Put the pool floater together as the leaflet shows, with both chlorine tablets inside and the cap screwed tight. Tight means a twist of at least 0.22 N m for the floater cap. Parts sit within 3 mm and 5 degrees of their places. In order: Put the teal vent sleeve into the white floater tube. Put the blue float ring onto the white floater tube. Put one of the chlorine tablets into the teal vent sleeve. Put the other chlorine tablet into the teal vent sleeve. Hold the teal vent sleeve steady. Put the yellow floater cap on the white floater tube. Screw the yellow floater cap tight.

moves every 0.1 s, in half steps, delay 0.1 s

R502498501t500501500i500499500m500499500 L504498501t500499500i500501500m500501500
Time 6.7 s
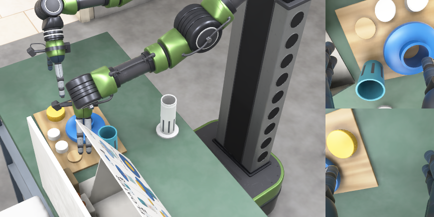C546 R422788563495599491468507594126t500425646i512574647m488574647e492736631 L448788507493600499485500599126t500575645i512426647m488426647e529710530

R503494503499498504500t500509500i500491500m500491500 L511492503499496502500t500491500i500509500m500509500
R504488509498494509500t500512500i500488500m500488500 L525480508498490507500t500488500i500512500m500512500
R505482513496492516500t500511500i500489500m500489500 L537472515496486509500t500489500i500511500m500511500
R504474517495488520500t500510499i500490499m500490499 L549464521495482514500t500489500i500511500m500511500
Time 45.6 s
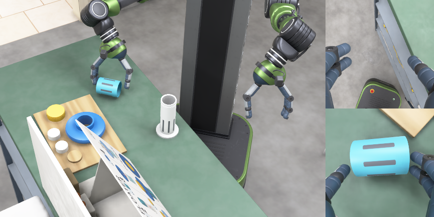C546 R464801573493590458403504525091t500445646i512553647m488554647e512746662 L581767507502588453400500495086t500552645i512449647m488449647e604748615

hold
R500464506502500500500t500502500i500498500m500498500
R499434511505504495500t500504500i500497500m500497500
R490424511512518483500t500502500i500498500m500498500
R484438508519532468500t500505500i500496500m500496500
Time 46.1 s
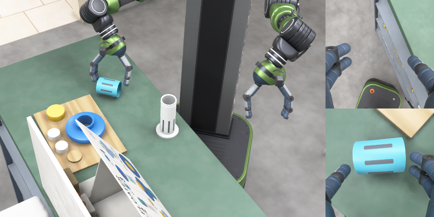C546 R464796574493591459404505526089t500446646i512552647m488552647e512746662 L581767507502588453400500495086t500552645i512449647m488449647e604748615

R478458503525542459500t500500499i500500499m500500499
R477474500526544454500t500499500i500501500m500501500
R474484496528544454500t500498500i500502500m500501500
R475490498528544456500i500501500m500501500
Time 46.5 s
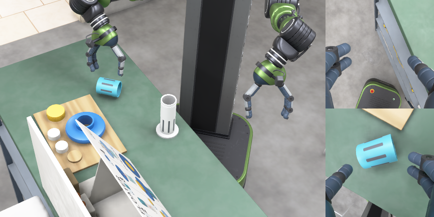C546 R461787575506596471415520548085t500448645i512551646m488551646e507747656 L581767507502588453400500495086t500552645i512449647m488449647e604748615

R475492498528544456500
R475494498528544456500
R475498498528544456500
R475502498528546456500
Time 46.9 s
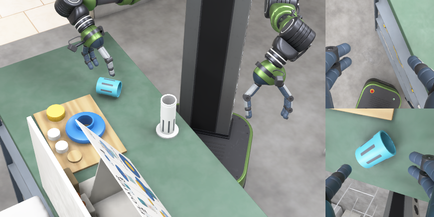C546 R456786575527595483439530573087t500447645i512552646m488552646e499748649 L581767507502588453400500495086t500552645i512449647m488449647e604748615

R475506498526546456500
R473508499526546456500
R473512499526544456500
R473514499528544456500
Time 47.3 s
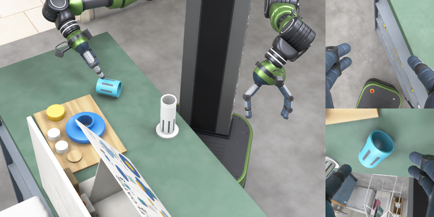C546 R452787574549586488471529591087t500447645i512552646m488552646e492748644 L581767507502588453400500495086t500552645i512449647m488449647e604748615

R473516499528544456500
R473518501527544458500
R480522501525542461500
R484524502524538463500
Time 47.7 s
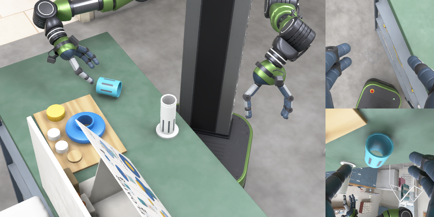C546 R448789573568572486504516599087t500447645i512552646m488552646e485747641 L581767507502588453400500495086t500552645i512449647m488449647e604748615

R492524502517530471500
R497520503512520483500
R500510502506510492500
R500504502
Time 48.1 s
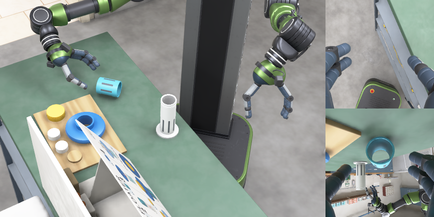C546 R446794573578559479525501597087t500447645i512552646m488552646e483747641 L580767507502588453400500495086t500552645i512449647m488449647e604748615

hold
hold
hold
R518512498t500505500i500495500m500495500
R533524494
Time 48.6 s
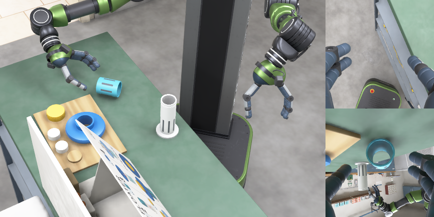C546 R445794573578559479527500596087t500447645i512552646m488552646e483747641 L581767507502588453400500495086t500552645i512449647m488449647e604748615

R544532493t500505500i500495500m500495500
R542528494t500505500i500495500m500495500
R532522496t500505500i500495500m500495500
R524516496t500505500i500495500m500495500
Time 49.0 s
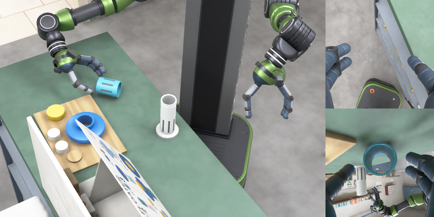C546 R451799572578559479526500596076t500453645i512546646m488546646e486747642 L581767507502588453400500495086t500552645i512449647m488449647e604748615

R518514498t500505500i500495500m500495500
R516510498t500505500i500495500m500495500
Rt500505500i500495500m500495500
Rt500505500i500495500m500495500
